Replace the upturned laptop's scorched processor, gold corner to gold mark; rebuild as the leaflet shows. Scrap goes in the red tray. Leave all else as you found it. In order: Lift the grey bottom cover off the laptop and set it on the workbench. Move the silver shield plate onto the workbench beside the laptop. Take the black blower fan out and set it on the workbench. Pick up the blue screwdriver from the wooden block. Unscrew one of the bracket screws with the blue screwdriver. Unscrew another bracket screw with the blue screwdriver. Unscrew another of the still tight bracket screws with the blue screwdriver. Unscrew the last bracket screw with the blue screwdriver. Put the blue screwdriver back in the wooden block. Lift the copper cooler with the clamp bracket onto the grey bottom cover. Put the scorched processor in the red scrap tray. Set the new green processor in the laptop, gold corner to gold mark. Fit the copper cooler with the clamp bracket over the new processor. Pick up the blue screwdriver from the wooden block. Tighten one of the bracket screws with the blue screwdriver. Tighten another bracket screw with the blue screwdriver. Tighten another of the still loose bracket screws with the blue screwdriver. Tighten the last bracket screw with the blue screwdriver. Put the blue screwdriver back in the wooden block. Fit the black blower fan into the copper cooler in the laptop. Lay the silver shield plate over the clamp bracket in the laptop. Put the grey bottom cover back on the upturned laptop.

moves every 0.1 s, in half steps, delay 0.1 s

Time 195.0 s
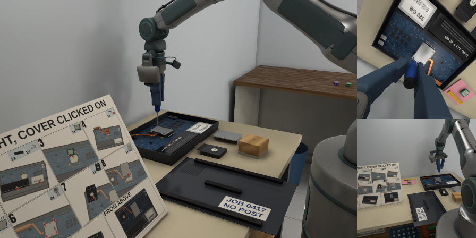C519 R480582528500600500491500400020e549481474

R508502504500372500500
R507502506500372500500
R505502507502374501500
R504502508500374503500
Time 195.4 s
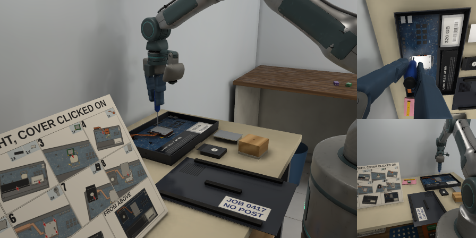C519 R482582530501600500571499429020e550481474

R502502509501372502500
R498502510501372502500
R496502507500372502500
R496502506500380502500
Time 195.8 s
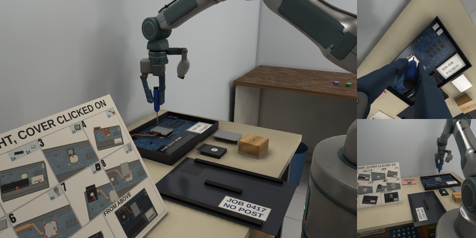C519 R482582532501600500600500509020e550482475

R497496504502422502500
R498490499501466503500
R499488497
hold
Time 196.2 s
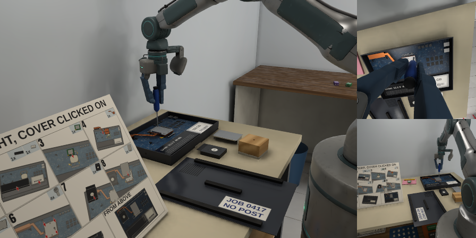C519 R481581533500600500585500553020e550483476

hold
R501496498500502500500
hold
hold
R506498494501548498500
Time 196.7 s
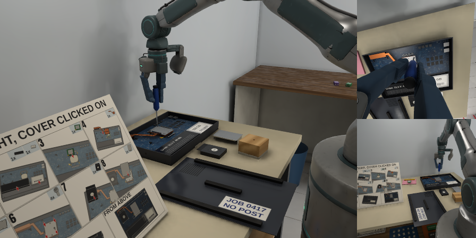C519 R481581533500600500585500552020e550482476

R509498489501598498500
R507496486500626500500
R503496486500626500500
R500496488500626500500
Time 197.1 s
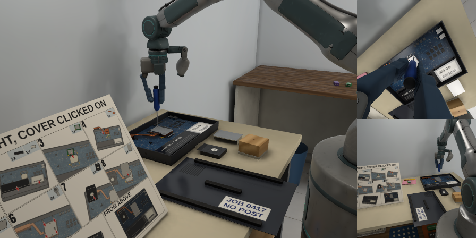C519 R482581531500600500600500501020e550481475

R498498488500626498500
R497496488500626500500
R494498489500626500500
R494498492500626500500
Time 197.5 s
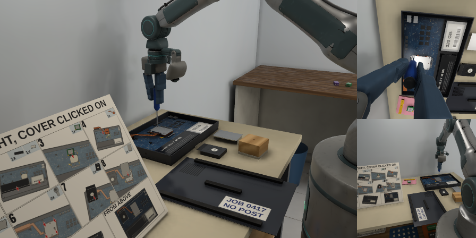C519 R481581529500600500565500424020e550480474

R492498494500626500500
R491498495500628500500
R490496497500628500500
R490496502500626500500
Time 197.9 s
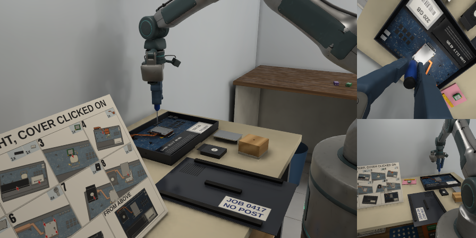C519 R479581528500600500483500401020e549481473

R493496503500626500500
R493496505501626502500
R496498507501628501500
R498498508501628498500
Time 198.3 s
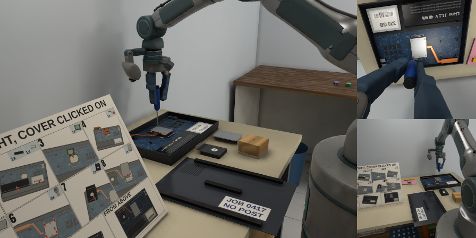C519 R477581529500600500413500450020e548483474

R499498510501628498500
R501496510500626500500
R503496510502626500500
R507498508502626499500
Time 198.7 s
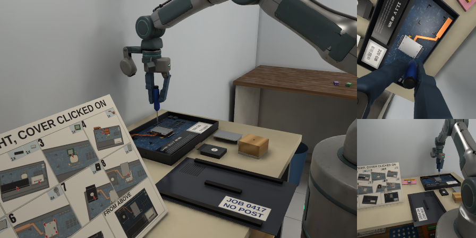C519 R477581531500600500407500536020e547485475

R508500504502618499500
R506504503501576501500
R503506499500522500500
R500506496500454500500
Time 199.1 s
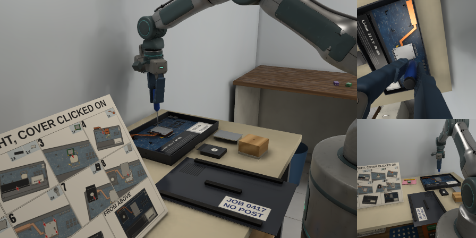C519 R478581533500600500457500590020e548485476

R497506492500404500500
R497502489502378501500
R498502490500374500500
R500504490500374500500
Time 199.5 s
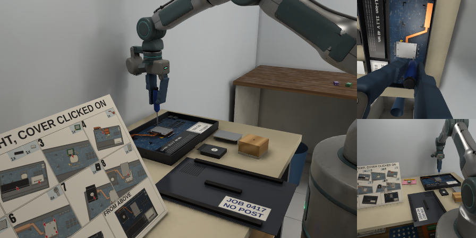C519 R477582532500600500418500557020e547485476

R502504488500372500500
R506502489502372502500
R506504490502372502500
R508504492500372500500
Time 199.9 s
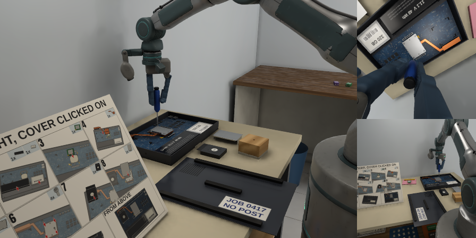C519 R477582529500600500404500474020e547484475

R510504494500372500500
R511504496500372500500
R510504497501372502500
R511504500501372502500
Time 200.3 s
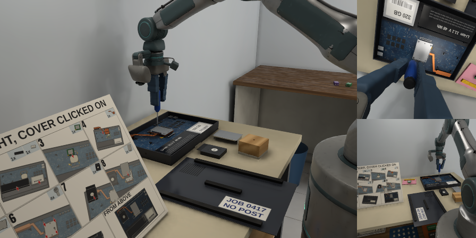C519 R479582528500600500459500409020e548482474

R511504502500372502500
R510504504500372500500
R509504504502372500500
R508504506502372501500
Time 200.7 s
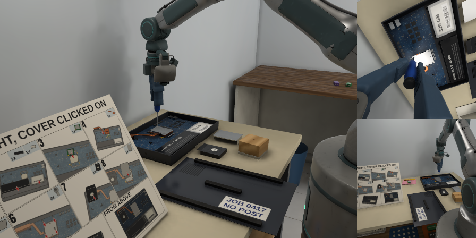C519 R481582529500600500544500410020e549481474

R507504508499374502500
R502504509500374500500
R500504509500372500500
R498504507502372501500
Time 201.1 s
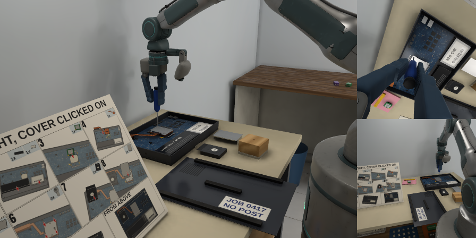C519 R482582531500600500597500476020e550481475

R498502506500380502500
R499496504500422500500
R500490500500466500500
R499488497
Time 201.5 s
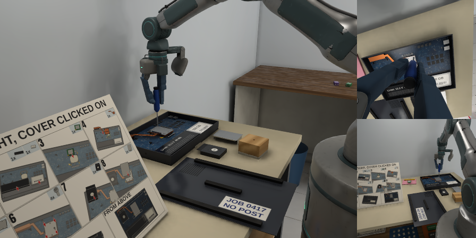C519 R481582533500600500587500550020e550483476

hold
hold
hold
R504496498500502500500
R504494498500506500500
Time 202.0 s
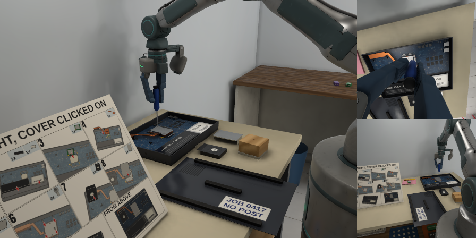C519 R481581533500600500585500553020e550482476

R505488496500530500500
R507486492500558500500
R525486482500574500500
R549490467500576500500
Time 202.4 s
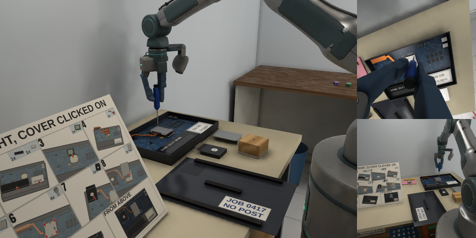C519 R482580532500600500594500535020e550481475

R574492453500576500500
R589490446500576498500
R597490441500576498500
R599490439500576498500
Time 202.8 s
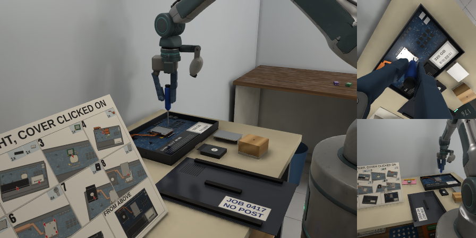C519 R494578524499600500598501482020e559468469

R598492439499576498500
R598490440499576498500
R596492442499576498500
R595490442499576498500
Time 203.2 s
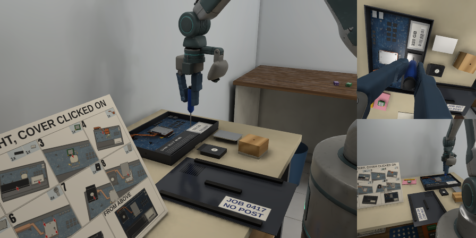C519 R514577512499600501576501435020e571455461

R594492442499576499500
R594490443498576499500
R595492444498576499500
R593490445499576497500
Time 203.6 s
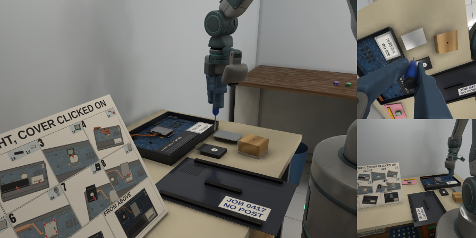C519 R533576501499600501532501405020e583447452

R590492446498576498500
R585492449498574498500
R569494459500576498500
R549494471500570498500
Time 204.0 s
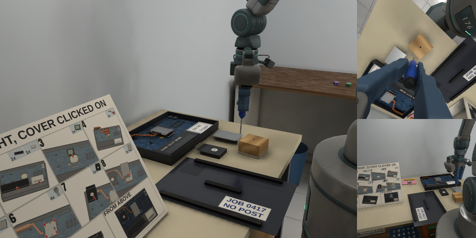C519 R550575491500600500480500402020e595441443

R526496484499546498500
hold
hold
R500498500500500500500
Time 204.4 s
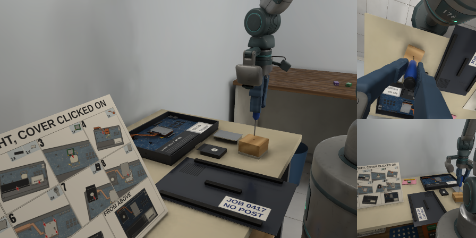C519 R557574487500600500448500414020e599439440

hold
hold
R501504497
R501510497
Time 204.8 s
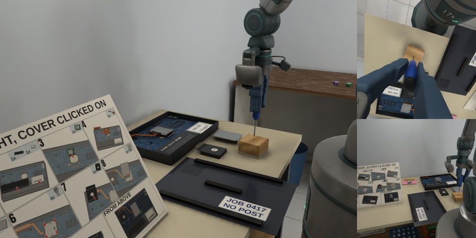C519 R557574487500600500448500414020e599439440

R501512497
R502508499
hold
hold
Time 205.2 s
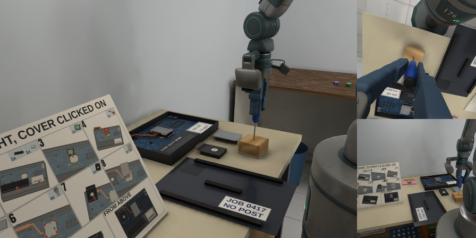C519 R557577487500600500448500414020e598440441

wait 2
R500500500
hold
R500502500
R502504499
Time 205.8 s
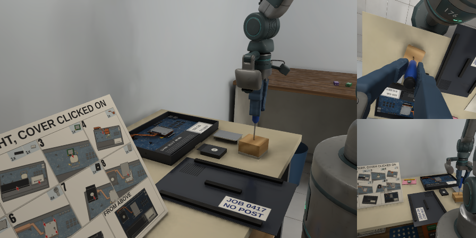C519 R557577487500600500448500414020e597440442

R502504499
R501502497
R501500497
hold
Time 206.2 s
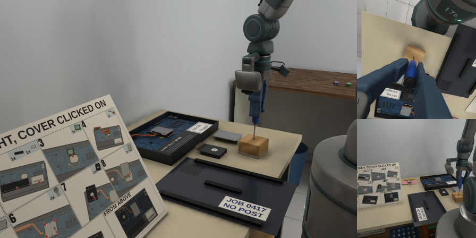C519 R557578487500600500448500414020e597440442

hold
hold
R502508499
R502518499
R501526497
